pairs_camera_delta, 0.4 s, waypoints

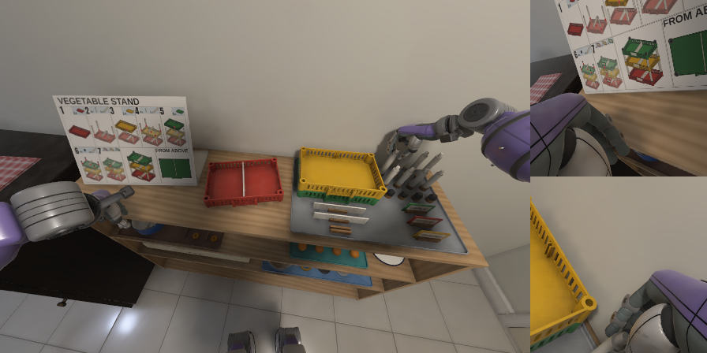R 446 -78 609, 0 64 76, -37 -71 60, 14, tips 15 32 124, 24 61 126, 7 60 126, -10 40 66. L -374 111 470, 0 65 76, 70 54 -46, 27, tips 15 -26 124, 24 -68 125, 6 -67 125, -10 -41 66. Base. Head -4 50. Camera 529, 0 -64 -76

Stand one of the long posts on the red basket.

R: position x=+0 y=-6 z=-7 grip=-14 thumb thumb_x=+2 thumb_y=+17 thumb_z=-5 index index_x=-2 index_y=-8 index_z=-3 middle middle_x=-1 middle_y=-9 middle_z=-4 ring ring_x=+0 ring_y=+0 ring_z=-3 | L: position x=+0 y=+0 z=+0 grip=+1 thumb thumb_x=+0 thumb_y=+1 thumb_z=+0 index index_x=+0 index_y=+0 index_z=+0 middle middle_x=+0 middle_y=+0 middle_z=+0 ring ring_x=+0 ring_y=+1 ring_z=+0 | base forward=+0 left=-1 turn_left=+0.1 | head pan=+1.0 tilt=-0.6
